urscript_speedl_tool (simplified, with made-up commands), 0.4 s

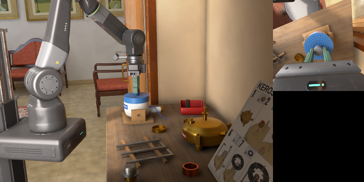R -14 342 1389, 0 100 0, 15 0 99, 30. Base. Camera 1325, -1 24 97, 100 4 0

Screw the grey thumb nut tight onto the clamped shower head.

speedl(in_tool([-0.001, -0.001, 0.000, -0.01, 0.01, 2.08]), a=5)
rq_move(253)
set_base([0.000, 0.000, 0.000])
